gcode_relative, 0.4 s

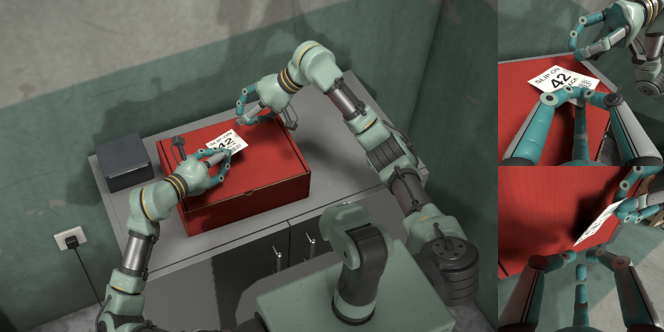R 635 -63 179, 27 61 -74, 30 68 67, 18, tips 0 -17 146, 15 9 147, -15 8 146. L 560 17 160, 42 -88 -23, -36 -39 85, 0, tips 0 5 146, 6 -3 146, -6 -5 146. Base. Camera -324 308 1302, 57 -23 -79, -40 -92 -2

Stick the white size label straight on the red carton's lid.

T2 G91 G1 X-0.8 Y-0.9 Z-2.7 A0.0 B0.8 C0.0 S15.0
